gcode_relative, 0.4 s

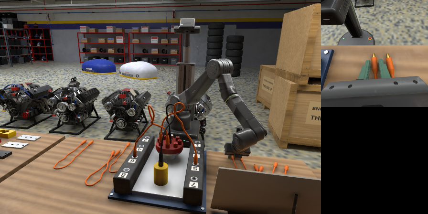R 407 321 17, -66 -7 -75, -11 99 0, 22. Base. Camera 1448 170 577, -93 -21 -29, -22 98 1

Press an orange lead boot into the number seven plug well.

G91 G1 X0.6 Y-0.2 Z0.8 A0.0 B0.0 C0.0 S0.0
